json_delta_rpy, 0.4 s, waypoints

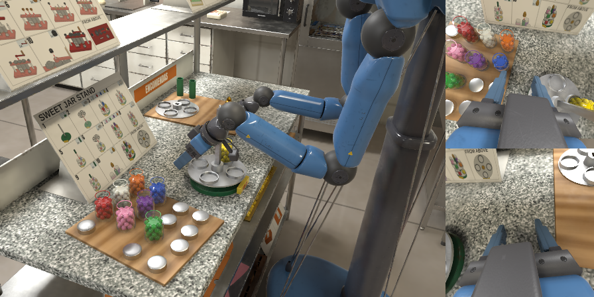R 506 -216 915, 77 0 -64, 0 -100 0, 62. L 552 163 997, 60 -21 -77, -34 -94 0, 55. Base. Camera 359 1175 1623, 7 -87 -50, -99 -11 4

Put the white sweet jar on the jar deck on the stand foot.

{"right": {"position": {"x": -0.1, "y": 0.0, "z": 0.0}}, "left": {"position": {"x": 150.5, "y": 55.6, "z": -9.8}, "rotation": {"roll": 0.1, "pitch": -0.5, "yaw": 4.2}}, "base": {"forward": -0.1, "left": 0.1, "turn_left": 0.0}}
